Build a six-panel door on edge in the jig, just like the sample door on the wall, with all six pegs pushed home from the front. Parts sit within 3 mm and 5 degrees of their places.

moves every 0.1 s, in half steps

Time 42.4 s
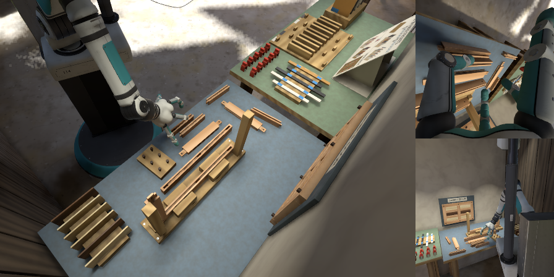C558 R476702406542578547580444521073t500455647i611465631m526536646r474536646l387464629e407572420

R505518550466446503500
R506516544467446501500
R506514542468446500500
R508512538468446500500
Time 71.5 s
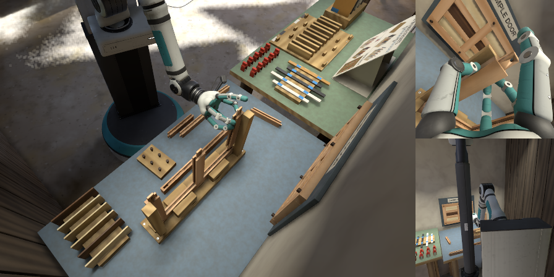C558 R531667375578502437437501422036t500473646i590471645m517521646r491522645l402468642e448578453

Rm490480488r503479489
Rm495479489r500478490
hold
Rt500526485m497479490r499478490
Rm498478490r498478490
hold
R494506502m499478490r497478491
R495504503
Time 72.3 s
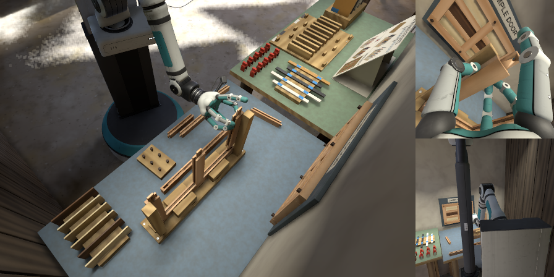C558 R531667375578503437437501422033t500473646i590471645m512522645r495522644l402468642e448578453

R495496503500502500500m501477490r496477491
R495490503
R497482502499502498500t500527484m503477491r495477491
R497478502
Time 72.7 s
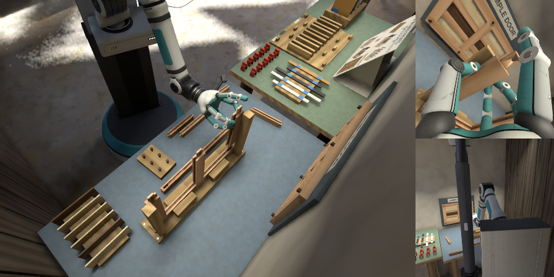C558 R531665375577502436436502423033t500473646i590471645m512521645r494521645l402468642e448577455

R495482503
R497488502499500498500t500528484m505477491r494477492
hold
Rm506477491r493477491
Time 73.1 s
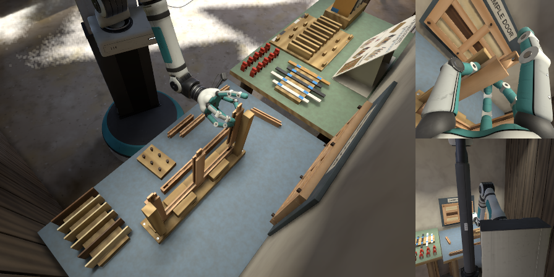C558 R531664376577502436436502423033t500472647i590471645m512521645r493521645l402468642e447576455

hold
Rm508477492r492477492
hold
Rt499529483m509476491r491477492
hold
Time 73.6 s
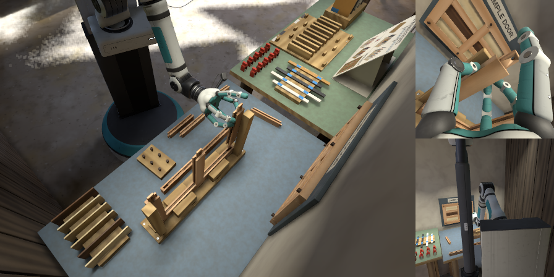C558 R531664376577502436436502423034t500472647i590471645m514520646r492521645l402468642e447576455

Rm508477492r491477492
hold
R496506498501502497500
R496514498499504496500
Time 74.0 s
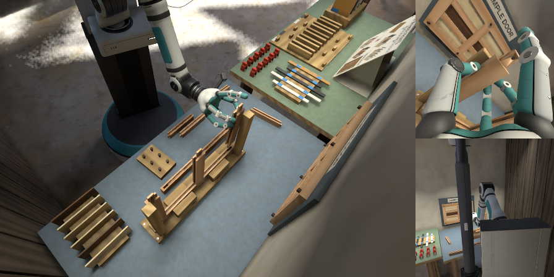C558 R531664375577501436436502423034t500472647i590471645m515520646r492521645l402468642e447576455

R498518497m507478491r491476491
R497516499t499528484
R497510502
R498508504
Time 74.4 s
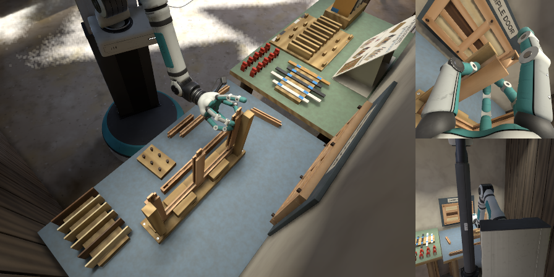C558 R531668375576500435435503424035t500472647i590471645m516520646r491521645l402468642e449579453

R502504506
R504502507t499529483
R502502506
R499506503
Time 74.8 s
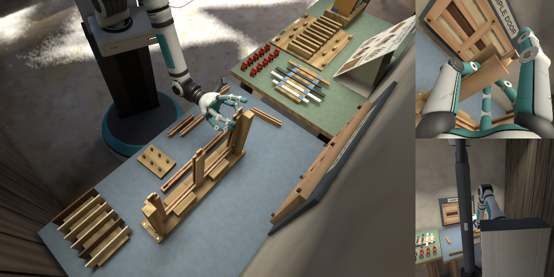C558 R532669376576500435435503424035t500472647i590471645m516520646r491521645l402468642e450580453

R496508501
R494508499
hold
hold
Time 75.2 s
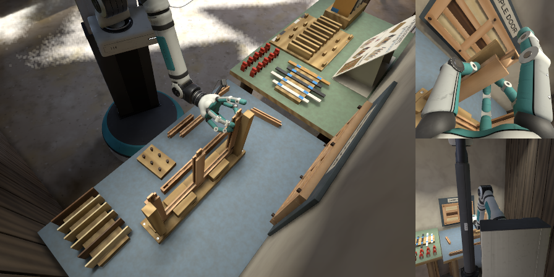C558 R532671376576500435435503424035t500472647i590471645m516520646r490521645l402468642e451582452

hold
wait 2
R497502499
R497506499
R497510499501502497500
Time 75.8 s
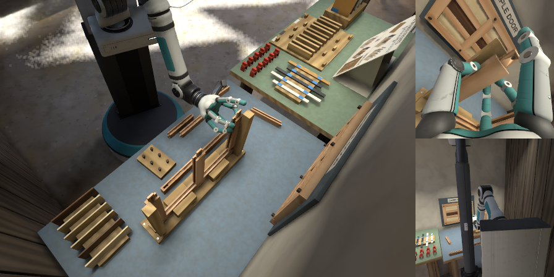C558 R532672376576500435435503424035t500472647i590471645m516520646r490521645l402468642e451582452

R497512499t499529483m507479492r492475491
R497512502501502497500
R496510501
hold
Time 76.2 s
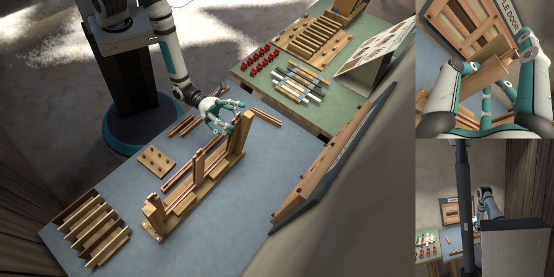C558 R531675375575499434434504425035t500472647i590471645m517520646r490521646l402468642e453585451

hold
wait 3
R498498501t500516493m502490497r500489496l499500499
R498496501t500501500m499500500r500499500l499500500
Rt500499500m501500500r499500500
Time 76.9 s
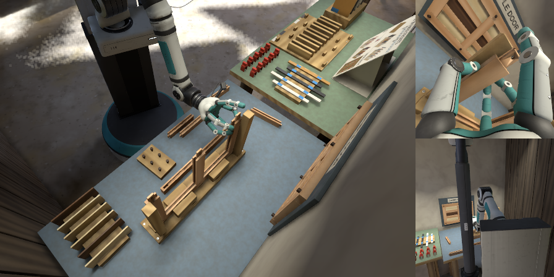C558 R532675375575499434434504425037t500471647i590471645m516521647r491522646l403469642e453585451

R497496502m501500500r499500500l499499499
R490496507t500500499m502500500r498500500
R483496514t500500499i502500499m502501500r498501500l499500500
R471494524t500496499i503499499m504504499r495504499l499500499
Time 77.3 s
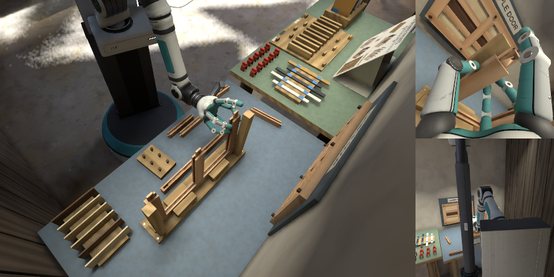C558 R529675377575499434434504425041t500469647i590471645m518522647r489524646l402468641e452584451

R462488533t500491500i513496493m506508500r489508500l492498494
R462472533t500491500i516495490m505509500r489508500l490497493
R469452526t500496500i514495490m502506500r493505501
R482428512i509497493m500502500r497501501l494498495
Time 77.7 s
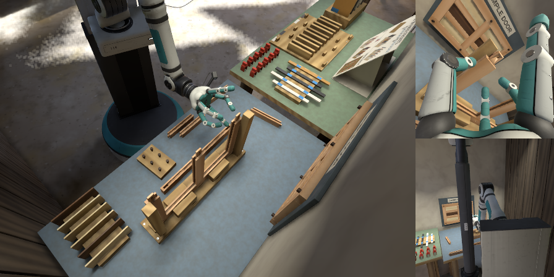C558 R523668383575499434434504425061t500461647i606465635m523531646r479531646l394466636e448577455

R494408502t500502500i507498494l494498494
R499392496i504499496l494498494
R501386497i504499496l494498495
R496384501
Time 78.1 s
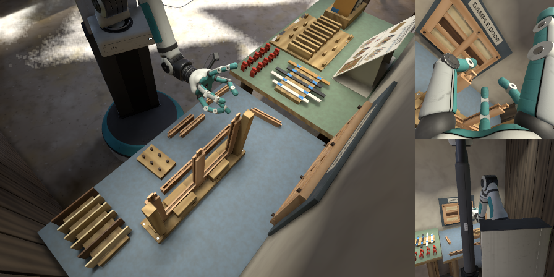C558 R523645383575499434434504425059t500463647i611464631m522530646r478531647l387464629e438564466

R492386506
R488398508
R487412509
R488438508
